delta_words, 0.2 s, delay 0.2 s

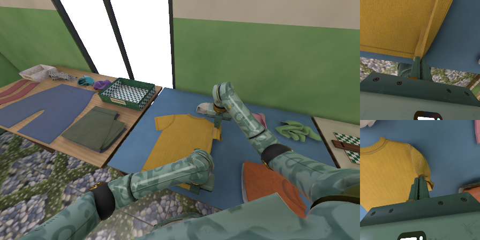R 195 497 401, 10 100 1, 94 -9 -32, 2. L 68 553 122, 7 100 -3, 94 -8 -32, 4. Base. Head -14 49. Camera 1378, 0 75 66, 100 0 0

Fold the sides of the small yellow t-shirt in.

R left 45 up 11 away 15 tipright 4 open 1 L left 16 up 4 away 5 tipnear 1 tipright 4 close 1 B500500500 E499500
